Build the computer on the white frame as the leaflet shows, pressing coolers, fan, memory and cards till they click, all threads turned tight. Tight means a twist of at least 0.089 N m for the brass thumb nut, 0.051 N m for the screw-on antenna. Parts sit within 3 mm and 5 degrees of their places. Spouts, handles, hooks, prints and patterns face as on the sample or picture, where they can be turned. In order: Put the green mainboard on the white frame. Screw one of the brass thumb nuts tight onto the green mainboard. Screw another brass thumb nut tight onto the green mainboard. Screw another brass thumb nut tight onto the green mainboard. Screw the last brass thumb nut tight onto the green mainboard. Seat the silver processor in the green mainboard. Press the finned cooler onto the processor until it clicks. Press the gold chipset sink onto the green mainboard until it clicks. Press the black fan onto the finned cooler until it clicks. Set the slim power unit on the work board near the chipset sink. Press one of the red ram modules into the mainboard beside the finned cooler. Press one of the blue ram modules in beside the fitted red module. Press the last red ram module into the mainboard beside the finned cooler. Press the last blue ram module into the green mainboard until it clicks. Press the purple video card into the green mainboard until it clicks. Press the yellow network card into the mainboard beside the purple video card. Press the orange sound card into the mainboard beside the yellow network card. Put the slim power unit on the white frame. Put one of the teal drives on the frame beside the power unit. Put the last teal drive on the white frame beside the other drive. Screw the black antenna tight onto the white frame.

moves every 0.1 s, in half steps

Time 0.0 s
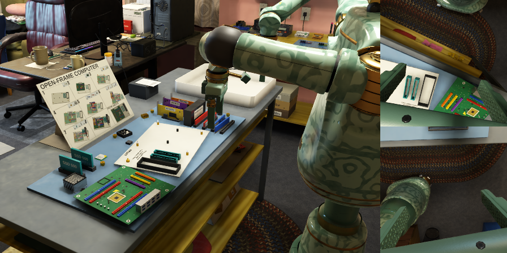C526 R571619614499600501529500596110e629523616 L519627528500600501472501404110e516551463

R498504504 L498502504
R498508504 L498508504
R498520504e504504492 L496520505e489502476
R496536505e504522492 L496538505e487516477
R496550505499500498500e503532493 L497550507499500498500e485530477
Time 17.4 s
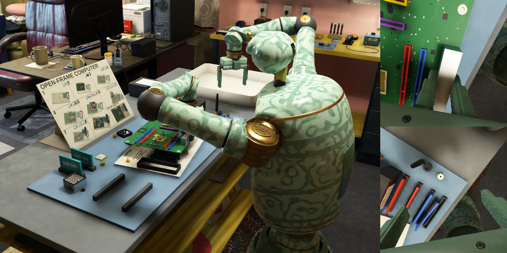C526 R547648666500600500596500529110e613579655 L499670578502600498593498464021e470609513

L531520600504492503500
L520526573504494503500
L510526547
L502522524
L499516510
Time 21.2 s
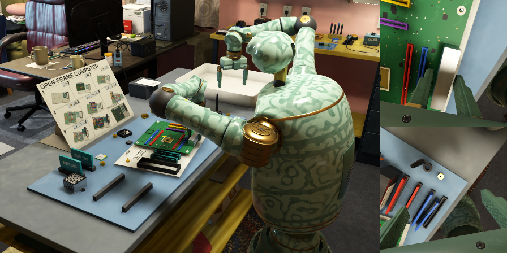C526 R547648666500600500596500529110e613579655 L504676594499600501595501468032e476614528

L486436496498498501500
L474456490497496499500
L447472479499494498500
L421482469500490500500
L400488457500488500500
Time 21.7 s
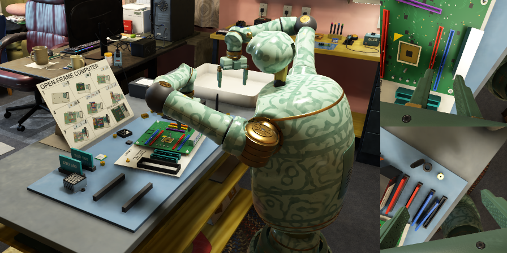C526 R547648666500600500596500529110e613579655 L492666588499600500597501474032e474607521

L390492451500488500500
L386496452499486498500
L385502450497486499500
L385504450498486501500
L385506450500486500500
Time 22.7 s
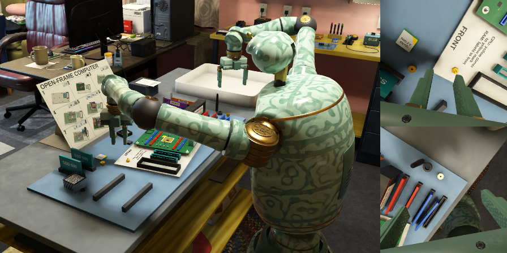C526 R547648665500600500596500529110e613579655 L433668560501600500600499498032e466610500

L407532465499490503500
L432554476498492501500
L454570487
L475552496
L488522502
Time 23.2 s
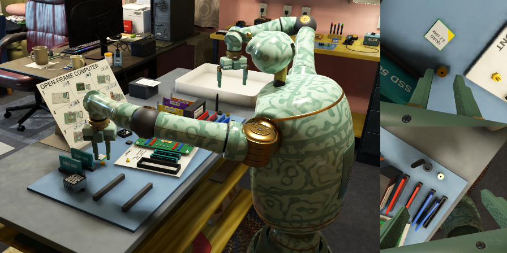C526 R547648666500600500596500529110e613579655 L421680555500600500600500503032e466619503

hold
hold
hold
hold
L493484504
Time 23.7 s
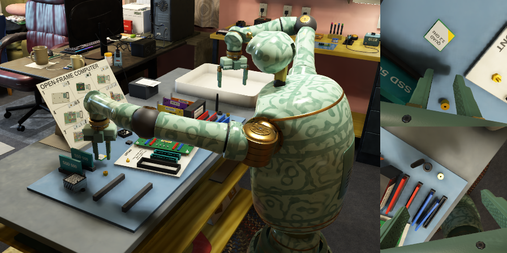C526 R547648666500600500596500529110e613579655 L421679555500600500600500503032e466619503

L493464504500498500500
L493448504
L495440503
L497452495500494500500
L500470484500486500500
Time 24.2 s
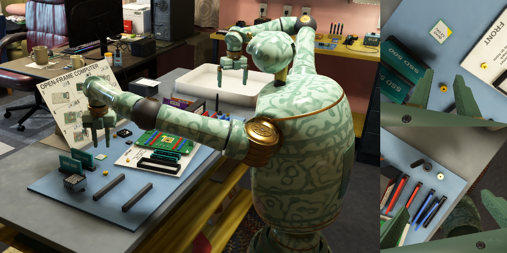C526 R547648666500600500596500529110e613579655 L421666554499600500600501507032e466612502

L507486467499474498500
L510498456499468498500
L510512460500472500500
L506526474500480500500
L500548488499490498500
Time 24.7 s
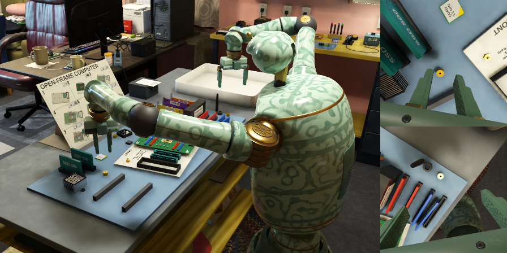C526 R547648665500600500596500529110e613579655 L425668544499600500596501529032e465611489

L496566497499496498500
L495566503
L495550503
L495528503
L495512503
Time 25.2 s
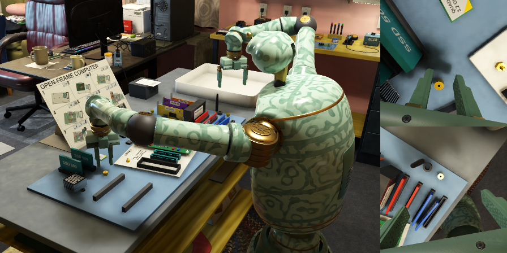C526 R547648666500600500596500529110e613579655 L425680544500600500595500530032e464617489

hold
hold
L499494489
L502488478
L505498472502502499500
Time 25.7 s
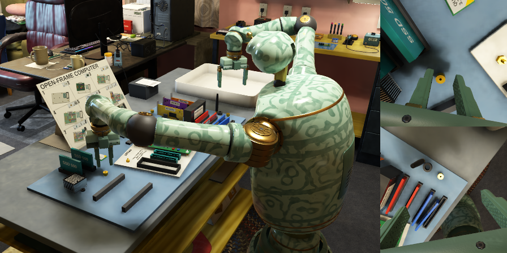C526 R547648665500600500596500529110e613579655 L426678541500600500596500530032e464616486

L504514475
L500516484
hold
hold
hold
L494512501497500499500
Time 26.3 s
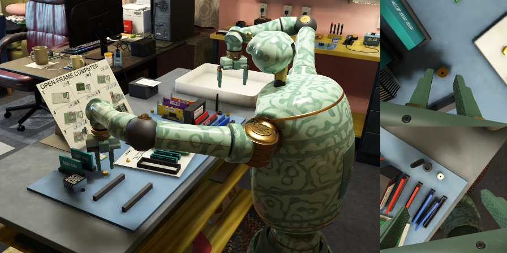C526 R547648666500600500596500529110e613579655 L426680538500600501596500529032e465617481

L493522499
L494530501
L494532501
L495524503
L495514503
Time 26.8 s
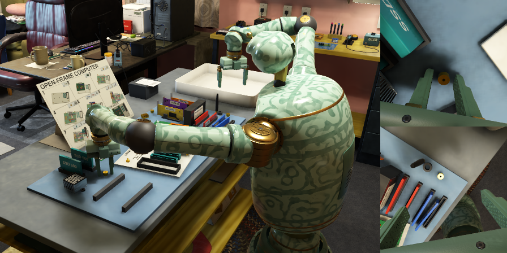C526 R547648665500600500596500529110e613579655 L426686538500600499596500529032e464620482

hold
L496506500
L496504500500500500468
hold
hold
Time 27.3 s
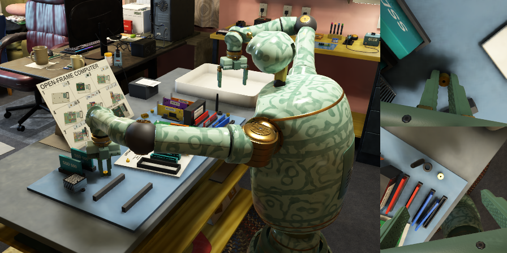C526 R547648666500600500596500529110e613579655 L426686538500600500596500529015e464620482

hold
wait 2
L495474503
L497448504500498500500
L508440507500490500500
L521450513499480498500
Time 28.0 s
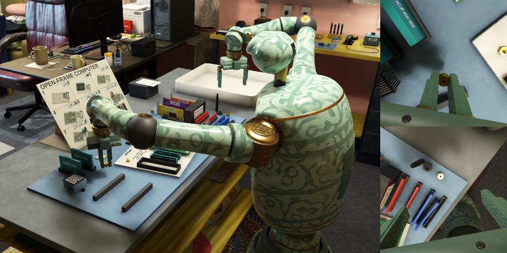C526 R547648665500600500596500529110e613579655 L428676539500600500594500533015e465616481

L545462527499462498500
L570474539500444500500
L590482546500428500500
L603486553500418500500
L609492556499414498500
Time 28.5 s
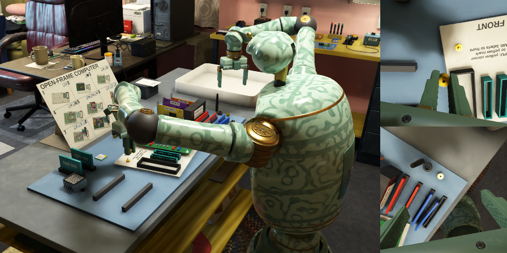C526 R547648665500600500596500529110e613579655 L450669550499600500559501581015e466612481

L611496555499412498500
L608500554500412500500
L609504556502414499500
L609510556502414499500
L609514556499414498500
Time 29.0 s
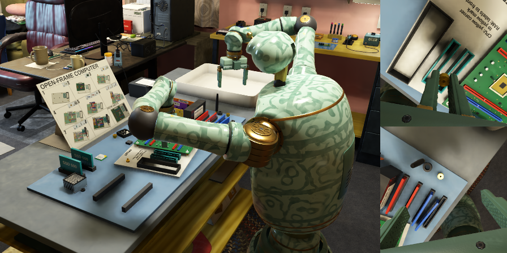C526 R547648665500600500596500529110e613579655 L479670564499600500484500599015e465615492

L599518550499422498500
L586522543502432499500
L560526530502450499500
L536526519500470500500
L515522510500486500500
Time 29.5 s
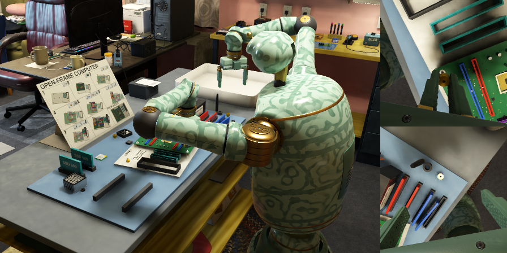C526 R547648666500600500596500529110e613579655 L497675572499600499442500581015e466621506

L503516505
L497510504
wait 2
L498502501
hold
L499506503
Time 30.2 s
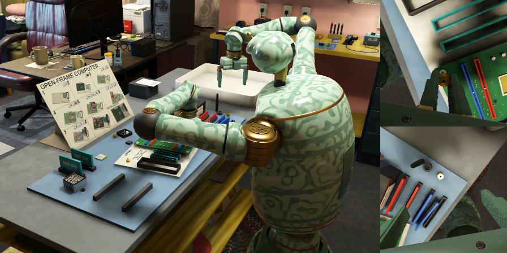C526 R547648666500600500596500529110e613579655 L497676572499600500441500581015e466623507

L502510503502498499500
L501510502
L501508502
L501510502
L499512503
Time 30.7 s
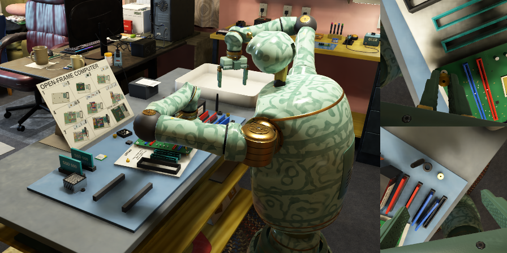C526 R547648666500600500596500529110e613579655 L498678572499600500440499580015e466624507

L498514501
L498514501
L497512502
L497510502
L498508501
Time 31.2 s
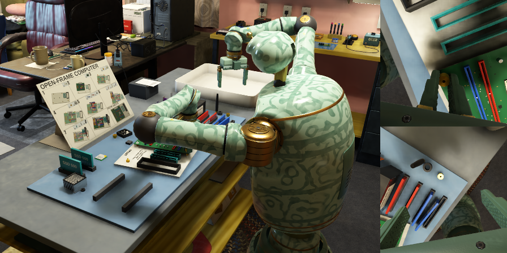C526 R547648666500600500596500529110e613579655 L498680572499600500440499580015e466626507

hold
hold
L498506501500544500500
L498506501500588500500
L498506501500608500500
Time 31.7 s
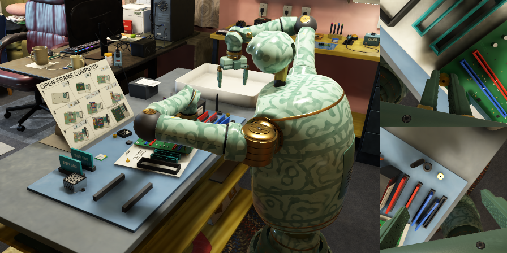C526 R547648665500600500596500529110e613579655 L498681572499600500476499597015e466624507

L498506501500608500500
L498506501500608500500
L499506503500610500500
L499506503500610500500
L499506503500610500500
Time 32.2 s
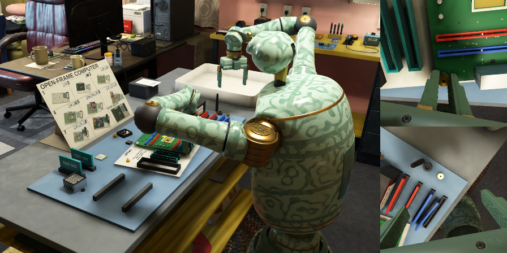C526 R547648665500600500596500530110e613579655 L498681572500600501568500573015e467617507

L499506503500610500500
L499506503500608500500
L499506503500610500500
L500506504500610500500
L500506504500610500500
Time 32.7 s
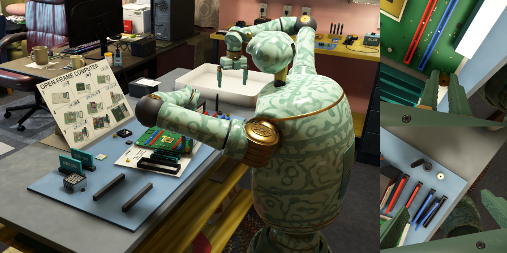C526 R547648665500600500596500529110e613579655 L498681572500600500599500484015e468612508

L500506504500610500500
L500506504500610500500
L500506504500610500500
L502506503500610500500
L502506503500608500500
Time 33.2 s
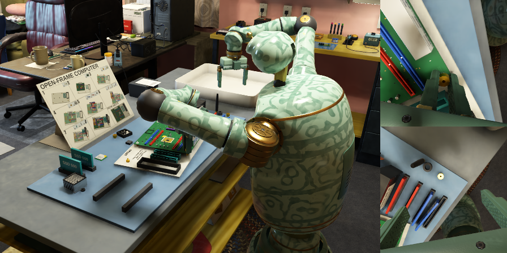C526 R547648665500600500596500529110e613579655 L497681572500600500541500409015e469608509

L502506503500608500500
L502506503500610500500
L502506503500610500500
L502506503500610500500
L503506501500610500500
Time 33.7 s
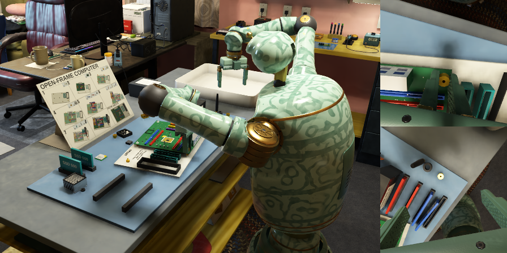C526 R547648665500600500596500529110e613579655 L497681572499600500447500415015e470605510

L503506501500610500500
L503506501500610500500
L503506501500602500500
L501506502499566498500
hold
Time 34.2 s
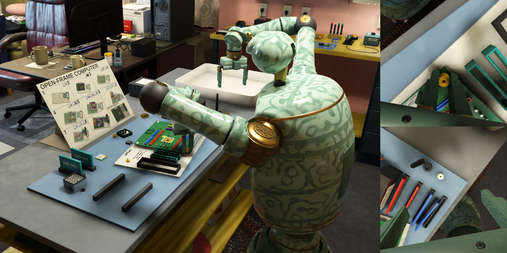C526 R547648666500600500596500529110e613579655 L497681572499600501403500477015e471603510

hold
hold
L500506500500502500510
L500504500
hold
hold
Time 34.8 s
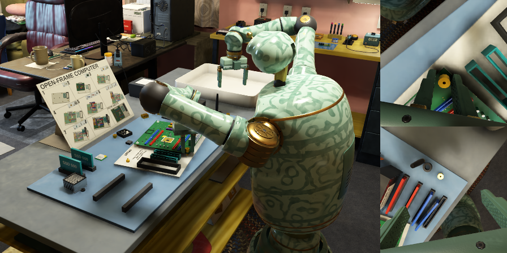C526 R547648666500600500596500529110e613579655 L498681572499600501402499478025e471603510

L497502504499476498500
L497502504499432498500
L498502501500402500500
L498502501500392500500
L498504501500390500500
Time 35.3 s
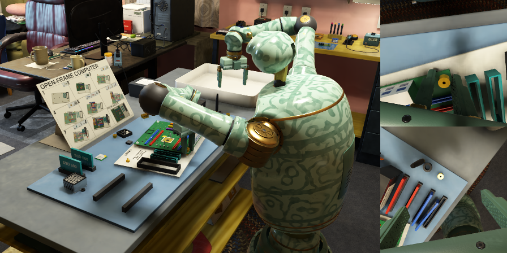C526 R547648666500600500596500529110e613579655 L498681572499600501433500426025e470604510

L497504502499390498500
L497504502499390498500
L497502502500390500500
L499502503500390500500
L499502503500390500500
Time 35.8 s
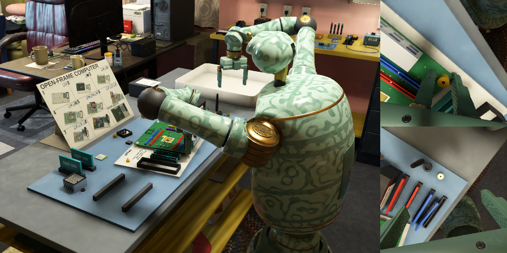C526 R547648666500600500596500529110e613579655 L498681572500600500527500404025e469607509

L497504502500390500500
L498504501500390500500
L498502501502390499500
L498502501500390500500
L497504504500390500500
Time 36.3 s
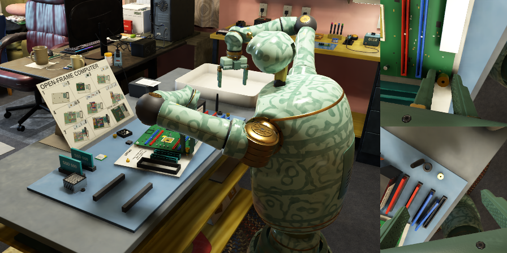C526 R547648666500600500596500529110e613579655 L498681572500600501596500471025e468611508

L497504504500390500500
L498502501500390500500
L498502501500390500500
L497504502500390500500
L499504503500390500500
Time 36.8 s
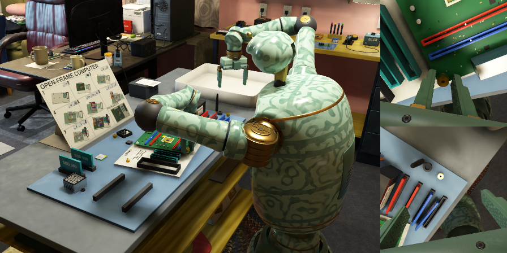C526 R547648666500600500596500529110e613579655 L498681572499600501576500565025e467616508

L498502501500390500500
L498502501500390500500
L497502502501390497500
L497504504501390497500
L497504504500390500500
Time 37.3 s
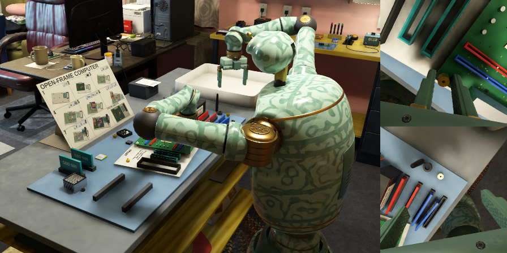C526 R547648666500600500596500529110e613579655 L498681572500600501485499599025e466623507

L498504501498390501500
L498504501499414498500
L498502501500456500500
L498502501500488500500
L499502503
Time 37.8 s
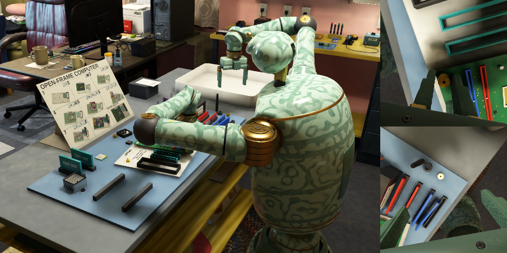C526 R547648666500600500596500529110e613579655 L498681572499600501432499573025e466627507

L499504503500502500486
hold
L498502501
hold
L498502501499524498500
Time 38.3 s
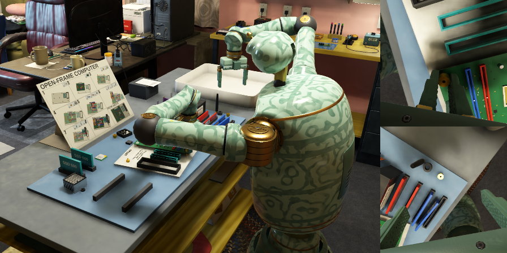C526 R547648666500600500596500529110e613579655 L498681572499600501434499575016e466627507

L498502501499566498500
L498502501500596500500
L498502501500606500500
L498502501500610500500
L497502502501610502500
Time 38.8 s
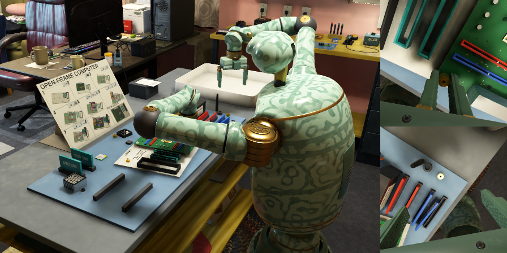C526 R547648666500600500596500529110e613579655 L498681572500600500516500599016e466621507

L497502502501610502500
L497502504500610500500
L497502504500610500500
L497502504500610500500
L497502504500610500500
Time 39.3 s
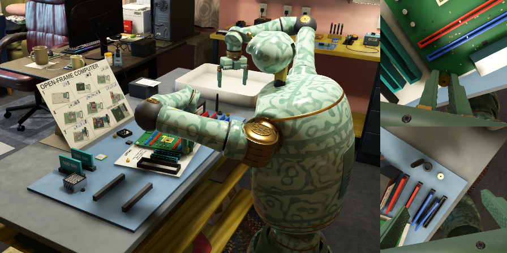C526 R547648665500600500596500529110e613579655 L498681572500600500588500548016e467615508

L497502504500610500500
L499502503500610500500
L500502504500610500500
L500502504500608500500
L500502504502610499500
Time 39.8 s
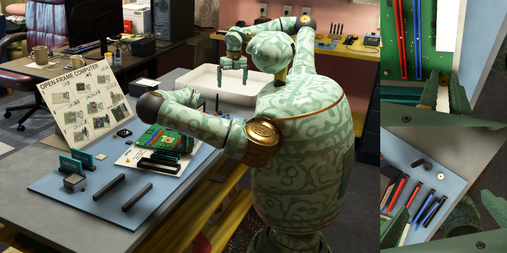C526 R547648665500600500596500529110e613579655 L497681572499600500583501444016e468610509

L500502504502610499500
L500502504500610500500
L499502503500610500500
L499502503500610500500
L499502503500608500500
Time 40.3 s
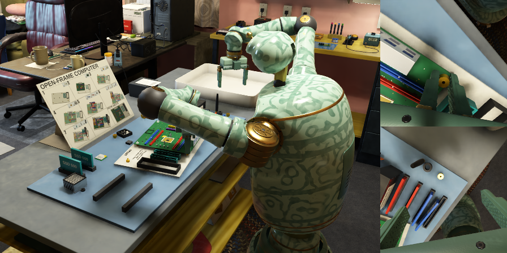C526 R547648666500600500596500529110e613579655 L498681572499600501497501400015e469607509

L499502503500608500500
L499502503500610500500
L499502503500610500500
L499502503500586500500
L499502503500544500500
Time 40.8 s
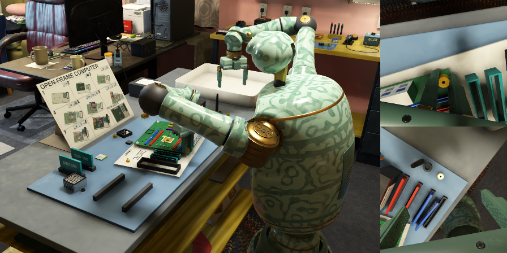C526 R547648666500600500596500529110e613579655 L498681572500600501421500438015e470604509

hold
hold
L499502503500498500510
hold
hold
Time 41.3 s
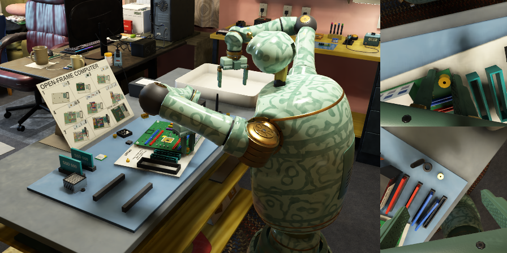C526 R547648666500600500596500529110e613579655 L498681572499600501420500439025e470604510

hold
L497502502499492498500
L498502501499456498500
L498502501500418500500
L498504501500398500500
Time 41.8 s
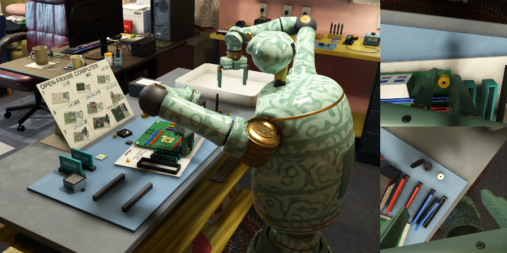C526 R547648666500600500596500529110e613579655 L498681572499600501450500413025e470605509

L497504502500392500500
L497502504500392500500
L497502504500392500500
L498502501499394498500
L498502501500394500500
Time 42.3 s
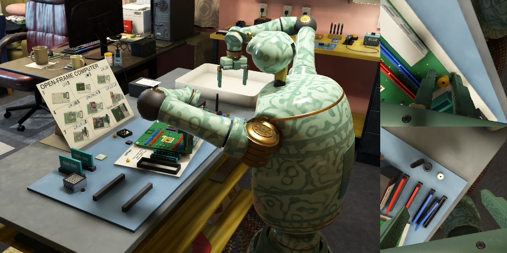C526 R547648666500600500596500529110e613579655 L498681572500600500545500410025e469608509

L497504502500392500500e500498496
L499504503502392499500
L499502503502392499500
L498502501500394500500
L497504502500392500500
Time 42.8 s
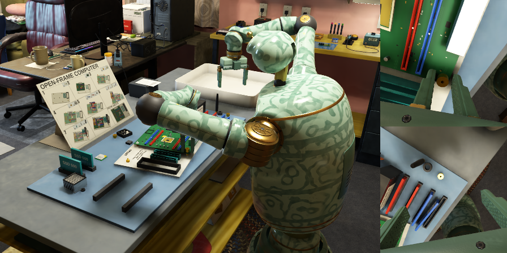C526 R547648666500600500596500529110e613579655 L498681572499600501599501487025e468611508

L497502502500392500500
L498502501499394498500
L498502501499394498500
L497504504500392500500
L497504504500392500500
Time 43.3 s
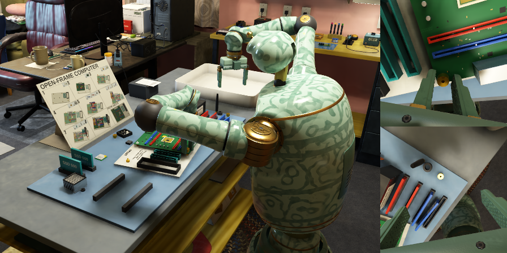C526 R547648666500600500596500529110e613579655 L498681572500600501565500576025e467616508

L498504501500392500500
L498502501500394500500
L498502501500394500500
L497502502500392500500
L497504502499392498500
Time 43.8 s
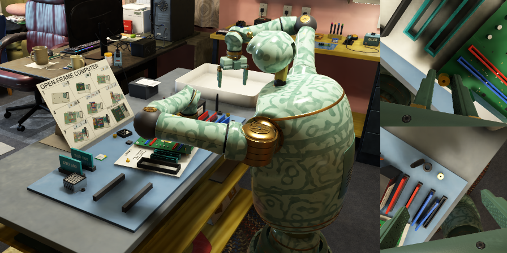C526 R547648666500600500596500529110e613579655 L498681572499600501473499596025e466622507

L499504503499400498500
L499504503500436500500
hold
L498502501
L498502501500500500486
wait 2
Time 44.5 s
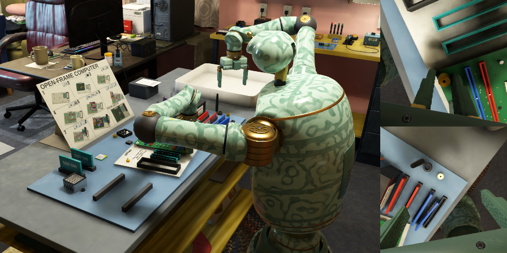C526 R547648666500600500596500529110e613579655 L498681572499600501439499579025e466625507

hold
hold
hold
L498504501499508498500
L498504501499546498500
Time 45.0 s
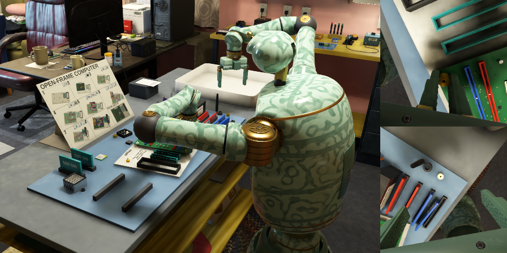C526 R547648666500600500596500529110e613579655 L498681572499600501441499581015e466625507

L498504501500584500500
L498504501500604500500
L498504501500608500500
L497504502500610500500
L497504502500610500500
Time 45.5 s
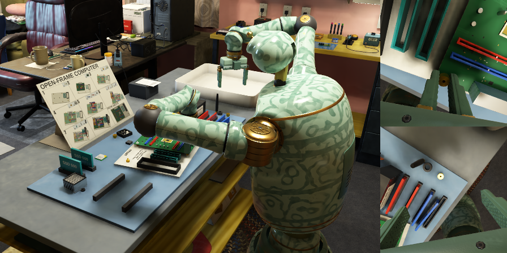C526 R547648665500600500596500529110e613579655 L498681572500600501525499597015e467619507

L497502504501610502500
L497502504501610502500
L497502504500610500500
L497502504500610500500
L499502503500610500500
